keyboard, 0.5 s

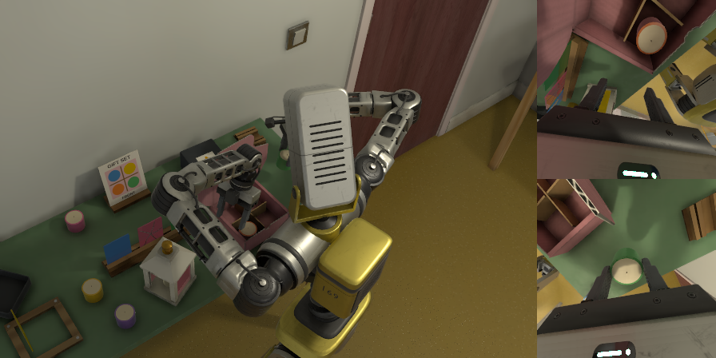R 163 1466 1328, -15 99 -4, -32 -1 95, 53. L 0 1458 1070, -18 94 -28, 85 0 -53, 66. Base. Camera 1592, 6 76 64, 100 -7 0

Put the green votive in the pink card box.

R> a20 r14 s109 i1 e5 l5 x5 L> a70 r32 s12 i1 e33 l1 z6
